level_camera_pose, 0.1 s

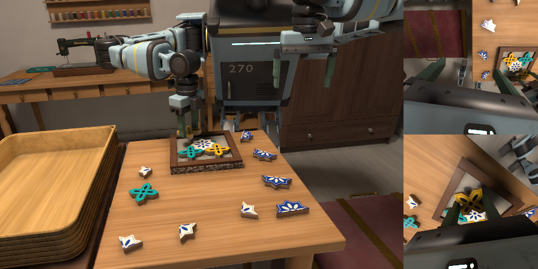R -57 362 791, -2 100 0, 61 1 79, 50. L 240 191 676, 1 100 1, -99 0 13, 110. Base. Camera 432, -2 43 90, 100 5 0
R486590448498600500561501579050 L560548419501600501401500513110 B500500500

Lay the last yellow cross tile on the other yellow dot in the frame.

R485592448498600500562501579038
